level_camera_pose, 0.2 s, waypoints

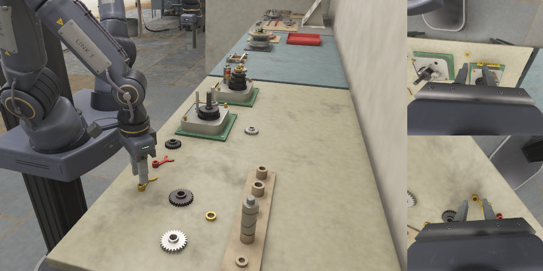R -154 461 629, 0 100 0, -54 0 84, 33. L -43 293 1223, 0 100 0, 29 0 96, 33. Base. Camera 1358, 0 49 87, 100 0 0
R461615407500600500446500584033 L489573556500600500529500596033 B500500500

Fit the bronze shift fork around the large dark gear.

R461616407500600500446500584033
